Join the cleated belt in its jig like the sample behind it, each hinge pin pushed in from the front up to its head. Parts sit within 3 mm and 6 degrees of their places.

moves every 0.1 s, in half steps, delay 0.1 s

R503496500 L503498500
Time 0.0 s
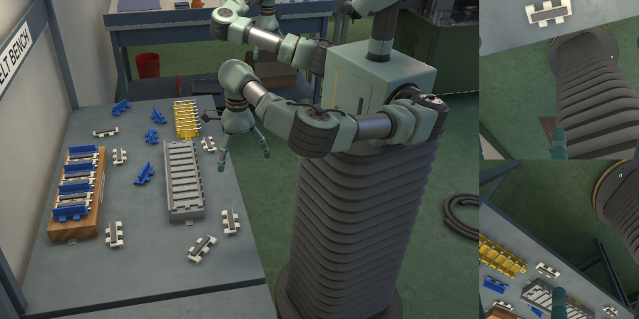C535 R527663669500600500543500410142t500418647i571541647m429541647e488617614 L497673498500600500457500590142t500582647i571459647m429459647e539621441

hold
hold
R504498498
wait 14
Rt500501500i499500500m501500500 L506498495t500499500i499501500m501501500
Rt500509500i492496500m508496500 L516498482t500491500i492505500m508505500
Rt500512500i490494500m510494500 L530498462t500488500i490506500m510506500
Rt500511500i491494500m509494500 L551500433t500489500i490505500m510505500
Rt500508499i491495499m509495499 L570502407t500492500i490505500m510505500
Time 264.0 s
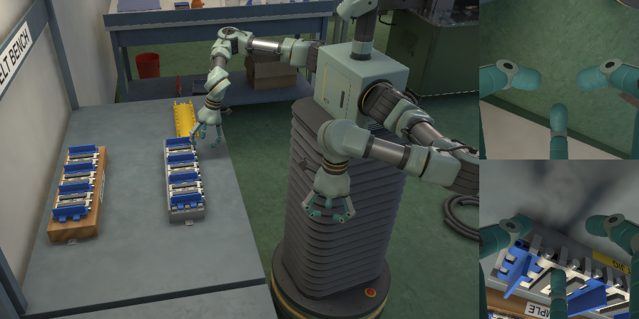C535 R466720590478597496518500402068t500463647i532519647m456525644e491649661 L555690451500600499527501596036t500526632i523487632m478487632e622643435

R571396507505500469500m512494503
R567402509504500474500m517491504
R553422509502500480500m513493502
R537444507502500487500e507466497
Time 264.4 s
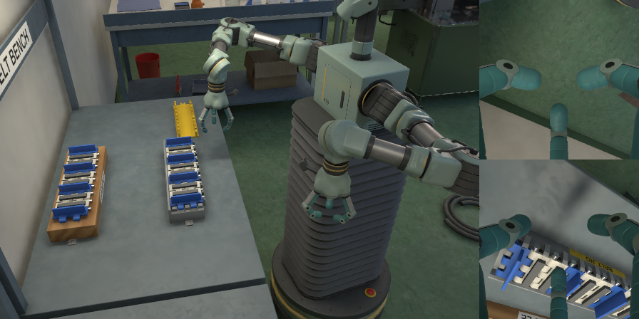C535 R479702591496600499517500402063t500462647i533519647m464520647e492638661 L555690450500600499527501596036t500526632i523487632m478487632e623643435

R522468504501500491500
R510484503
Rm501500500
hold
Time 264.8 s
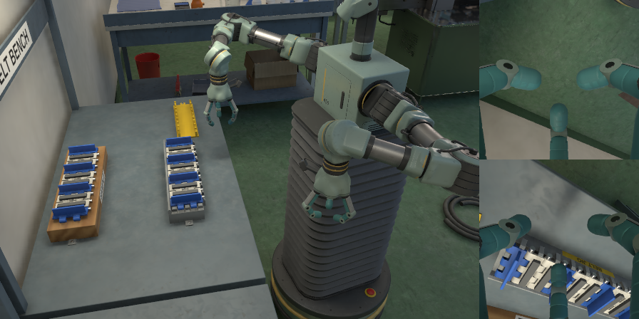C535 R481699592500600500517500402061t500462647i533519647m466519647e493635661 L555690450500600499527501596036t500526632i523487632m478487632e623643435

hold
hold
hold
hold
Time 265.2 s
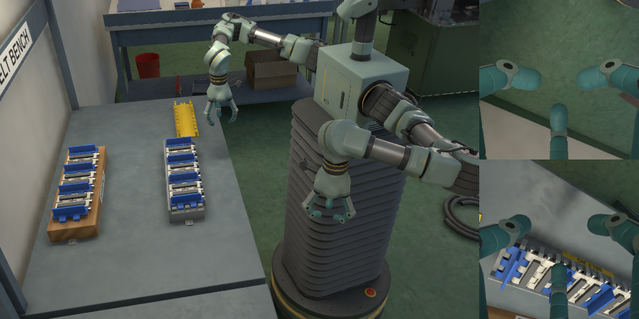C535 R481699592500600500517500402060t500462647i533519647m467519647e493635661 L555690451500600499527501596036t500526632i523487632m478487632e623643435

hold
hold
hold
hold
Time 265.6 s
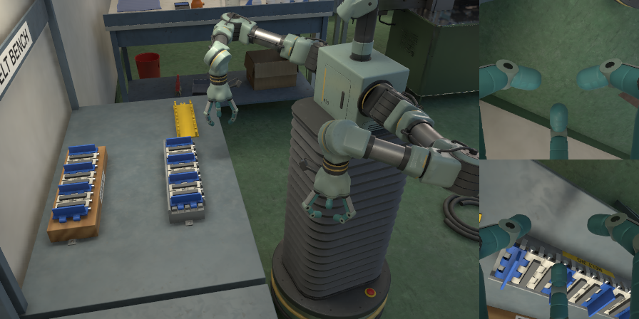C535 R481699592500600500517500402060t500462647i533519647m467519647e493635661 L555690450500600499527501596036t500526632i523487632m478487632e623643435

done
